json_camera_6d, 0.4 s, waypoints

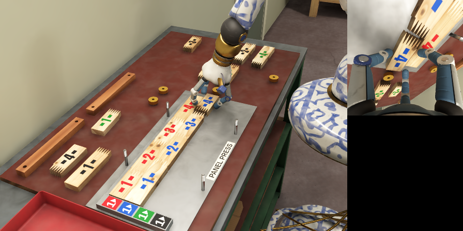R 100 -52 1234, -25 70 67, -86 -48 18, 61, tips 0 -39 146, 33 20 146, -32 20 146. Base. Camera 722, -3 -81 -58
{"arm": {"position": [0.100, -0.052, 1.234], "rotation": [-0.448, 0.527, -0.722, -0.858, -0.480, 0.182], "gripper": 0.061, "thumb": [0.000, -0.039, 0.146], "index": [0.033, 0.020, 0.146], "middle": [-0.032, 0.020, 0.146]}, "base": [0.000, 0.000, 0.000]}

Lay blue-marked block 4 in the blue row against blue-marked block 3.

{"arm": {"position": [0.097, -0.054, 1.235], "rotation": [-0.448, 0.529, -0.721, -0.855, -0.488, 0.174], "gripper": 0.061, "thumb": [0.000, -0.039, 0.146], "index": [0.033, 0.020, 0.146], "middle": [-0.032, 0.020, 0.146]}, "base": [0.000, 0.000, 0.000]}
